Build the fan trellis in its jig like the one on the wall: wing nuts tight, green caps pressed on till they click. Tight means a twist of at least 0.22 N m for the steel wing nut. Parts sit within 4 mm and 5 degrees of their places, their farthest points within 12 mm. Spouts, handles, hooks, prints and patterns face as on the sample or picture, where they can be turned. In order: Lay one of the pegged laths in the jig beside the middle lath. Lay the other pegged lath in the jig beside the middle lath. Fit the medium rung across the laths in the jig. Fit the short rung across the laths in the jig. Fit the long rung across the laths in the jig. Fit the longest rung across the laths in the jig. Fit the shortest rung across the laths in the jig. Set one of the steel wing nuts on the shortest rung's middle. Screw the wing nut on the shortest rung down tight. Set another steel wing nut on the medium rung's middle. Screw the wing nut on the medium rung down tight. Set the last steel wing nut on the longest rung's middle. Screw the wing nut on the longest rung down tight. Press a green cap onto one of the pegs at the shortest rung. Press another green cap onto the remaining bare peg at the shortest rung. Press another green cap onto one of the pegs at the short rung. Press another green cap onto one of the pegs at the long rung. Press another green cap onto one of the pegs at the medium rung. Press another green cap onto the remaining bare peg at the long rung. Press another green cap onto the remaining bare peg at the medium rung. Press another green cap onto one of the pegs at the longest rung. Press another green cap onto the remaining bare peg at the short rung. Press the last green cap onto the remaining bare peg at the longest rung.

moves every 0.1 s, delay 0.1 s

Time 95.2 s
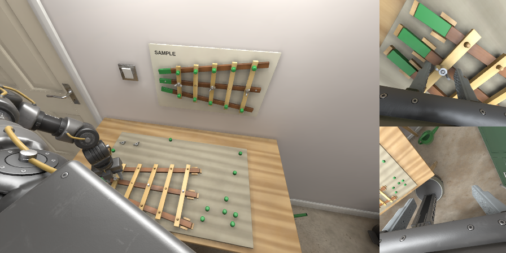C546 R629562268500600500584500445110e627488205 L414684344500600500591500541046e377565334 E533547

L500500500500435500500
L500500500499435500500
L500499500499436500500
L500500500500436500500e501498502
L500500500500436500500
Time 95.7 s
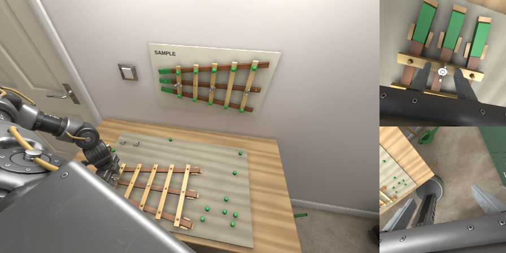C546 R629562268500600500584500445110e627488205 L414684344500600500514500599046e376566333 E533547

L501500500500435500500
L500500499500435500500
L500500500500435500500
L500500500500436500500
L500500500500436500500
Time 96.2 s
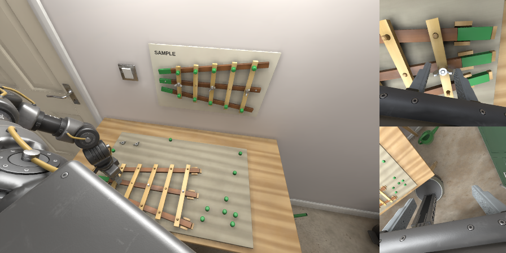C546 R629562268500600500584500445110e627488205 L414684344500600500418500557046e377566333 E533547

L500500500500435500500
L500500500500449499460
L500500500500473499460
L500499500500492500460
L500499500500499500468
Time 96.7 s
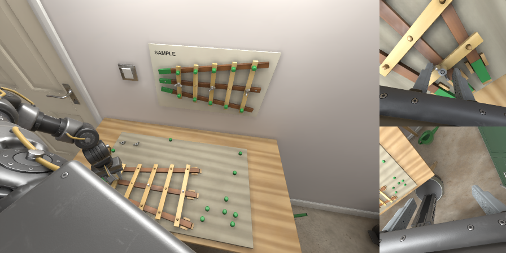C546 R629562268500600500584500445110e627488205 L414685344500600500408500460032e376566333 E533547

hold
hold
L500500500500514500500
L500500500500537500500
L500500500500556500500
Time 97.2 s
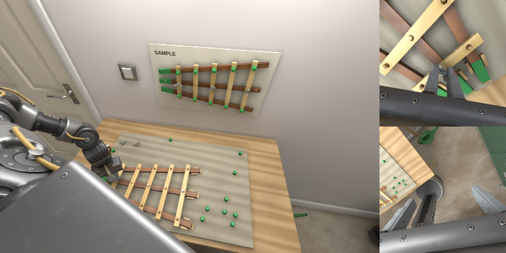C546 R629562268500600500584500445110e627488205 L414684344500600500407500464015e376566333 E533547

L500500500500563500500
L500500500501564500500e503499503
L500500500501563500500
L500500500500564500500
L500500500500564500500
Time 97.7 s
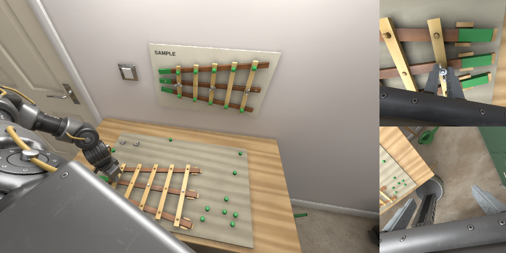C546 R629562268500600500584500445110e627488205 L414684344500600500416500554015e377565334 E533547

L500500500500564500500
L500500500501564500500
L500500500501564500500
L500500500500564500500
L500500499500564500500
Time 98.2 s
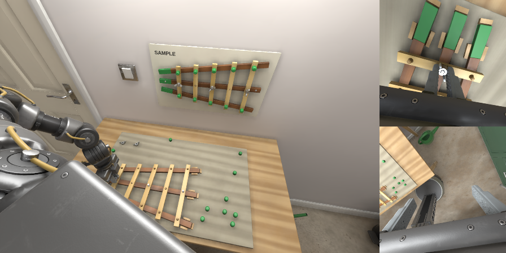C546 R629562268500600500584500445110e627488205 L414685344500600500522500598015e377565333 E533547

L500500499500564500500
L500500499501564500500
L500500500500564500500
L500500500500564500500e502498503
L500500500500564500500
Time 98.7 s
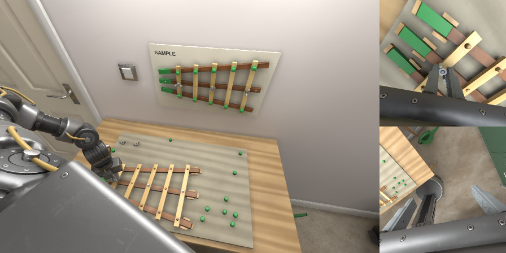C546 R629562268500600500584500445110e627488205 L414685344500600500597500524015e376566333 E533547

L500500500501564500500
L500500500500564500500
L500500500500565500500
L500500500500565500500
L500500500501564500500
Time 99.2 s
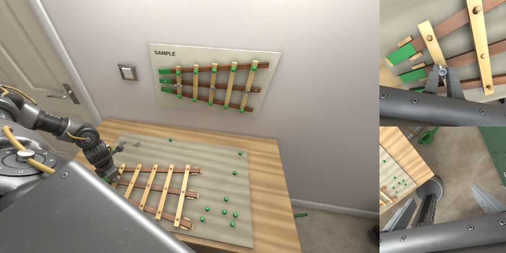C546 R629562268500600500584500445110e627488205 L414685344500600500564500423015e377565334 E533547

L500500500500564500500
L500500500500564500500
L500500500500564500500
L500500500500551500500
L500500500500527500500e502498503
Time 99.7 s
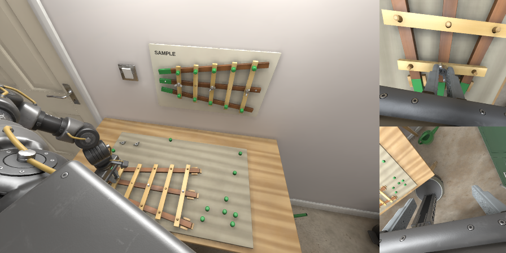C546 R629562268500600500584500445110e627488205 L414685344500600500460500408015e377565334 E533547

hold
hold
hold
L500500500500500500531
hold
hold
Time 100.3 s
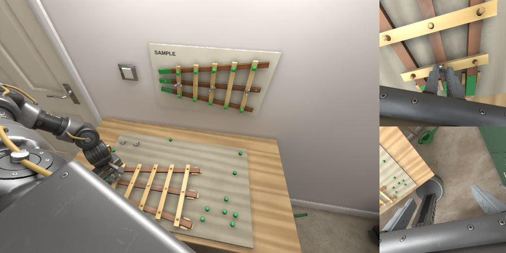C546 R629562268500600500584500445110e627488205 L414685344500600500439500421015e378565335 E533547

hold
hold
hold
L500500499500496500500
L500500499500475500500
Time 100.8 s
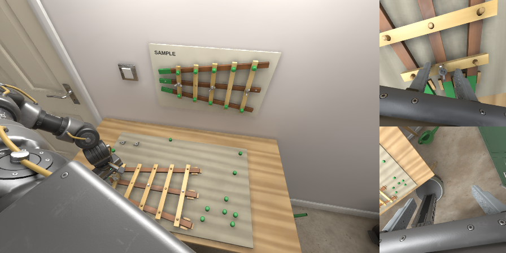C546 R629562268500600500584500445110e627488205 L414685344500600500439500421046e378565335 E533547

L500500500500453500500
L500500500500440500500
L500500500500436500500
L500500500500436500500
L500500500500436500500
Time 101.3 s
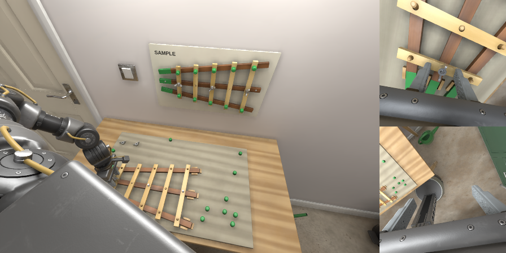C546 R629562268500600500584500445110e627488205 L414685344500600500510500400046e377565334 E533547

L500500500500437500500
L500500500500436500500
L500500500500436500500
L500499500500436500500
L500499500500437500500
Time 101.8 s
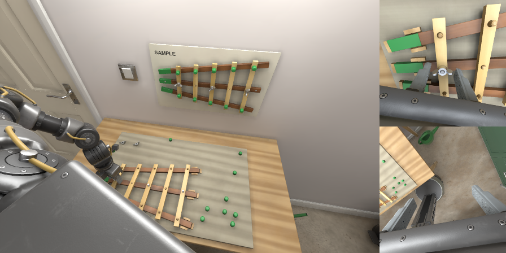C546 R629562268500600500584500445110e627488205 L414685344500600500594500465046e377566334 E533547

L500500500500441500460e501498502
L500500499500461500460
L500500500500484500460
L500500500500497500467
hold
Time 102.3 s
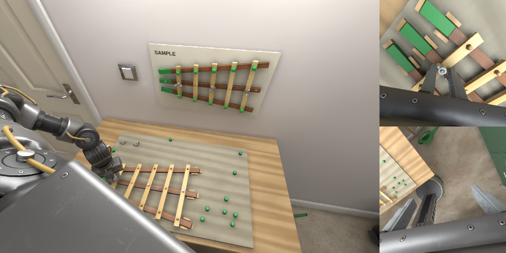C546 R629562268500600500584500445110e627488205 L414685344500600500591500542016e377565334 E533547

hold
L500500500500504500500
L500500500500523500500
L500500500500545500500
L500500500500557500500
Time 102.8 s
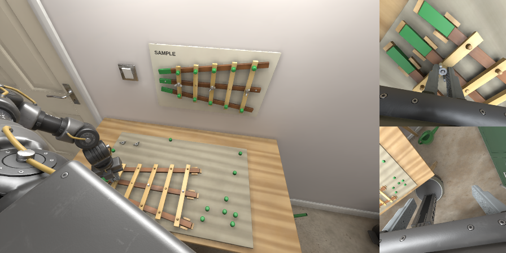C546 R629562268500600500584500445110e627488205 L414685344500600500595500531015e377565334 E533547

L500500500500559500500
L500500500500559500500
L500500500500560500500
L500500500500559500500
L500500500500560500500
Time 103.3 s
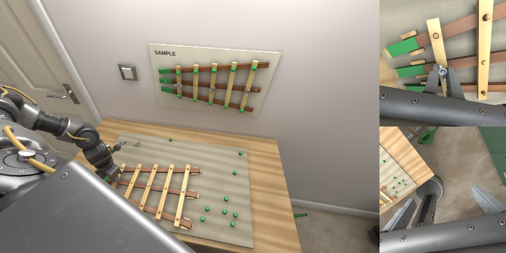C546 R629562268500600500584500445110e627488205 L414685344500600500577500436015e377565334 E533547

L500500500500560500500
L500500500500557500500
L500500500500538500500
L500500500500517500500
hold
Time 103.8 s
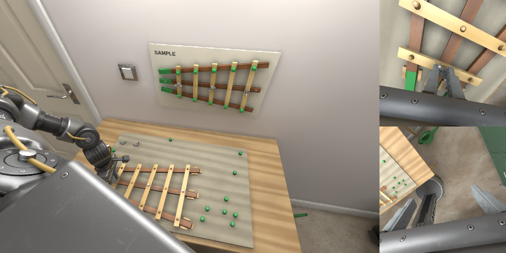C546 R629562268500600500584500445110e627488205 L414685344500600500497500400016e377565334 E533547

hold
L500500500500503500526
hold
hold
hold
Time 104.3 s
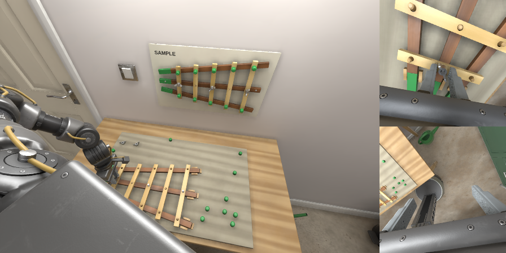C546 R629562268500600500584500445110e627488205 L414685344500600500494500400031e377565334 E533547

hold
hold
L500499499
L500493499
L500485501500499500489
L499478510
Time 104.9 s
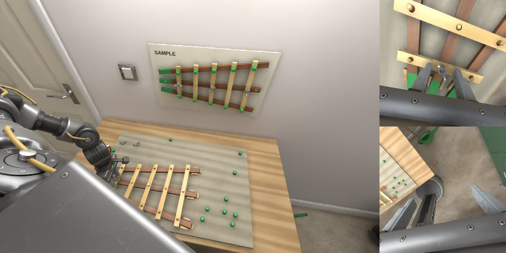C546 R629562268500600500584500445110e627488205 L414684344500600500492500400042e377565334 E533547

L496476522500498500500
L494484540500496500500
L491493555500493500500
L491499565500491500500e518506520
L490500567500489500500
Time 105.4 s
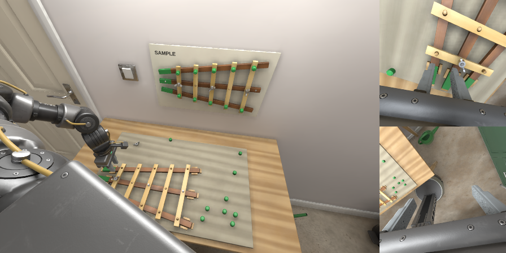C546 R629562268500600500584500445110e627488205 L412675358500600500498500400031e376562334 E533547

L491500567500488500500
L490501563500488500500
L491504560501490501500
L492508553501492501500
L495513536500495501500
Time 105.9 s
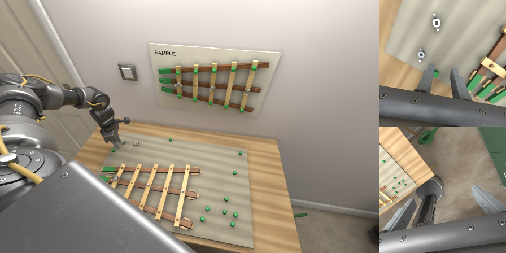C546 R629562268500600500584500445110e627488205 L407676391501600500517500402031e390567346 E533547

L497514520500497500500
L498510507
hold
hold
L500500500
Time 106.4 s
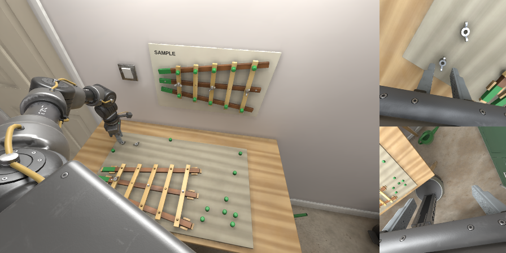C546 R629562268500600500584500445110e627488205 L406681401501600499523499403031e401574351 E533547

hold
hold
L500506500
L500511500
L501517500
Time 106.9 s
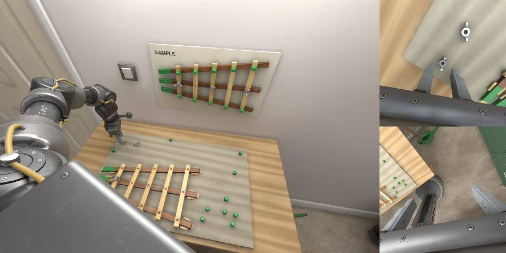C546 R629562268500600500584500445110e626488205 L406681401501600500523500403031e401574352 E533547

L500520500501500501500
L501519500
L500514500
L500507500500500500500
hold
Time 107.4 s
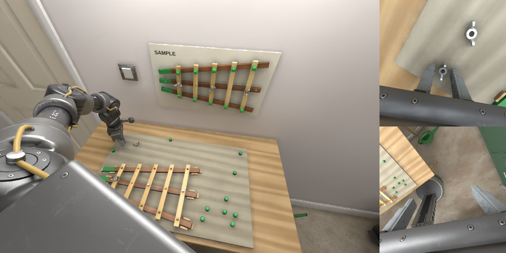C546 R629562268500600500584500445110e627488205 L406690401500600500523500403031e406581352 E533547

hold
L500500500500500500469
hold
hold
hold
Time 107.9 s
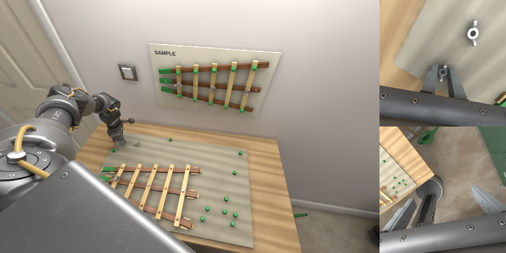C546 R629562268500600500584500445110e627488205 L406691402500600500523500403017e407581353 E533547

hold
hold
L500492500
L500484499
L501473499
L504468495500499500500
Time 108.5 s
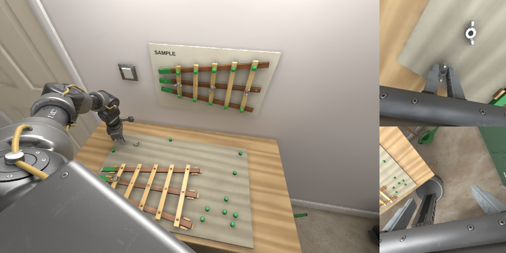C546 R629562268500600500584500445110e627488205 L406687401500600500523500403016e405579352 E533547

L513470482500496500500
L524478466499492500500
L534488454499484500500
L538495449500477499500
L540500446500471499500
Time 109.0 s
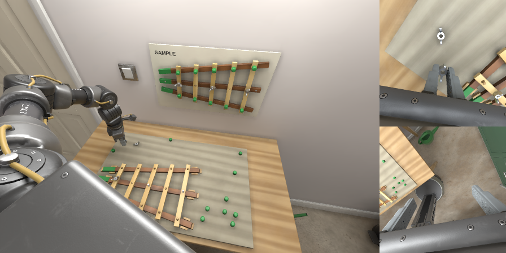C546 R629562268500600500584500445110e627488205 L416675387499600500538501407016e392568347 E533547

L541501445499468499500e494500495
L541501446499467499500e501503500
L541501446499466500500e505506503
L540501445499466500500e509511505
L540500446500468500500e515515508
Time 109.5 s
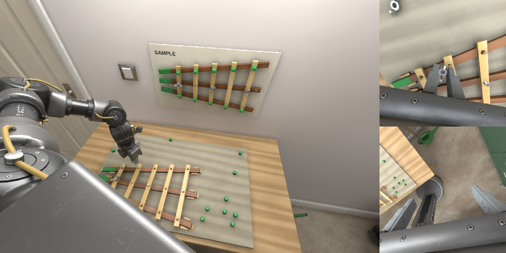C546 R629562268500600500584500445110e627488205 L436676360500600500581500441016e389569345 E533547

L537500449500473500500e520517510
L534500454500478500500e524516513
L526501466499485500500e521514511
L517501478499491499500
L507500490
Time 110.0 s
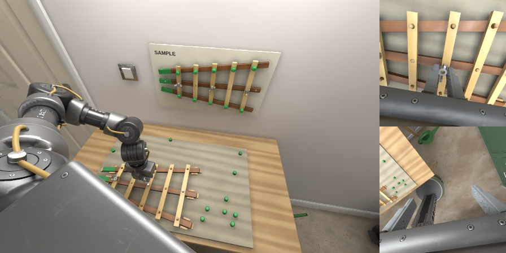C546 R629562268500600500584500445110e626488205 L452676338500600500597500476016e399577350 E533547

L502500496
hold
hold
hold
L500505500
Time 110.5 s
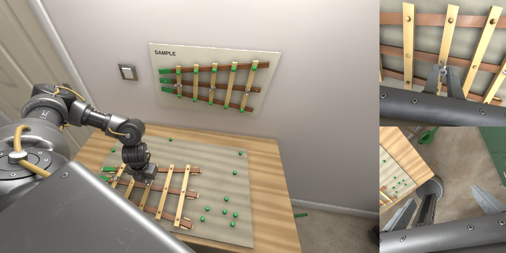C546 R629562268500600500584500445110e627488205 L453676336500600500597500477016e400578350 E533547

L500511500
L500516500
L499517501
L499515500
L500511500500504500500
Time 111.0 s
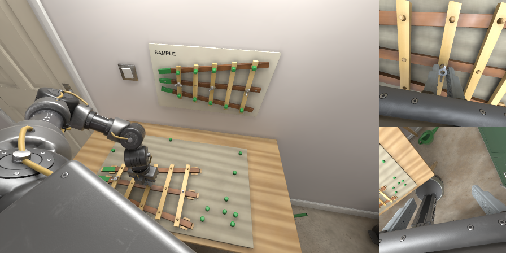C546 R629562268500600500584500445110e627488205 L453681337500600500597500477016e401581349 E533547

L500506500501524501500
L500502500501546500500
L500502500500560500500
L500502500499563500500e504497503
L500502500500563500500
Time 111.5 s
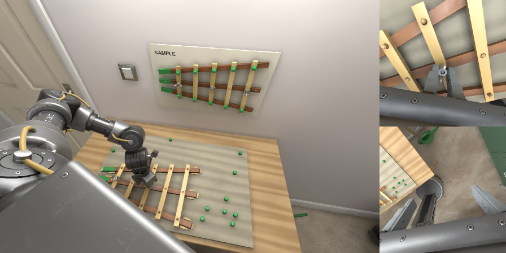C546 R629562268500600500584500445110e627488205 L453684337500600500565500424016e401582350 E533547

L500502500500564500500
L500502500500563500500
L500502500500560500500
L500502500500539500500
L500502500500517500500
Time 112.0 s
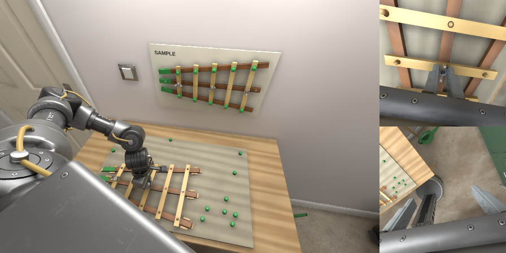C546 R629562268500600500584500445110e627488205 L453684337500600500475500403016e402581350 E533547

hold
hold
L500502500500500500521
hold
hold
hold
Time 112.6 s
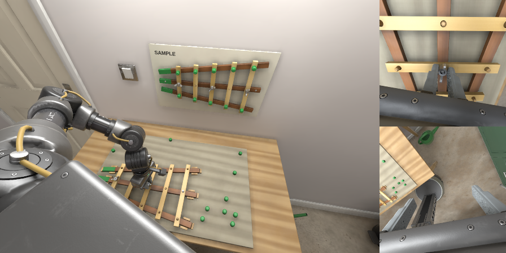C546 R629562268500600500584500445110e627488205 L453684337500600500461500408026e402581351 E533547

hold
hold
L501499499
L508498492500495500500
L514497485500491500500e516505507
L512497480500488500500
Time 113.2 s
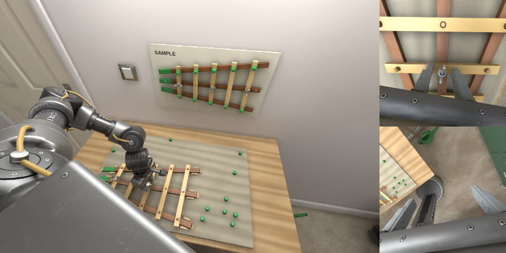C546 R629562268500600500584500445110e627488205 L454684336500600500463500407037e404581351 E533547

L506496480500488500500
L496497482500488500500
L488498485499488500500
L481499491499488500500
L478500498500488500500
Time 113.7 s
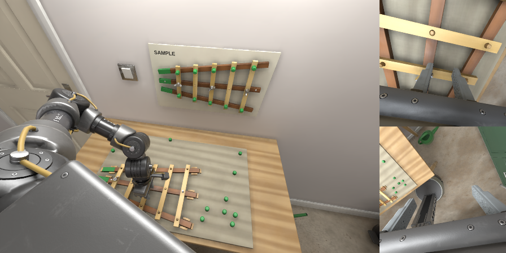C546 R629562268500600500584500445110e626488205 L455683327500600500483500401038e405583351 E533547

L479500506500488501500
L484500513500487501500
L494500518500487500500
L503500520500488500500
L512500519500488500500
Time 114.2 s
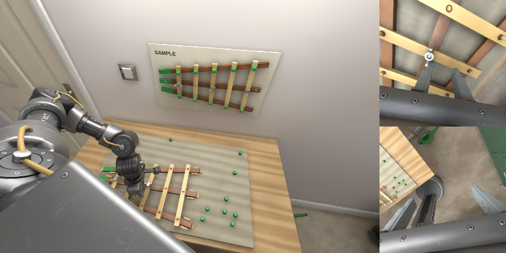C546 R629562268500600500584500445110e627488205 L448683330500600500505500400037e398580348 E533547

L520500516501487500500
L525500508501488500500
L528499502501488500500
L524499494500488500500
L517500487500488500500
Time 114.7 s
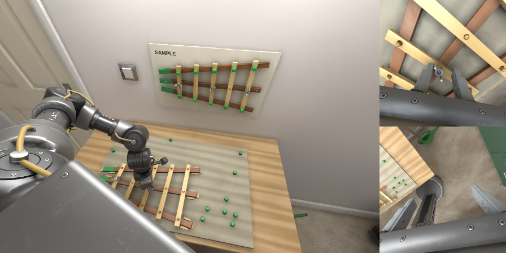C546 R629562268500600500584500445110e627488205 L456683336500600500524500403037e406582352 E533547

L508500482500488500500
L499500480500488499500
L489500482500488499500
L482500486500488500500
L479500493499488500500
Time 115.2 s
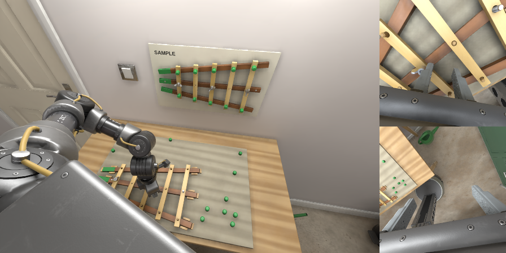C546 R629562268500600500584500445110e626488205 L459683328500600501546501411038e409585352 E533547

L479500501499488500500
L485500511500488500500
L491500517500488501500
L500500522500487501500e501492504
L508500524500487500500
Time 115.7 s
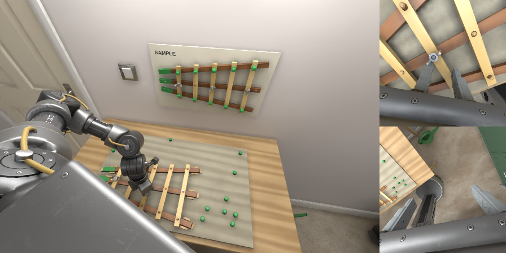C546 R629562268500600500584500445110e627488205 L452683330500600500563500423037e401582349 E533547

L517500522501488500500
L522500516501488500500
L524500508501488500500
L521500498500488500500
L516499489500488500500
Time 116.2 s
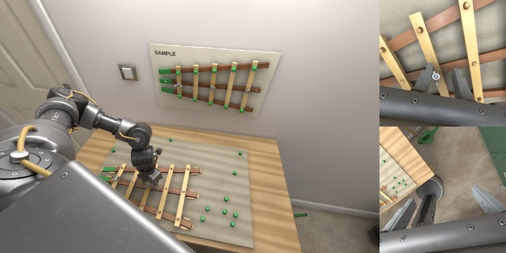C546 R629562268500600500584500445110e627488205 L459683338500600500579500438038e408583352 E533547

L510499483500488499500
L501500479500488500500
L493500479500488500500
L487500483499488500500
L482500490499488500500
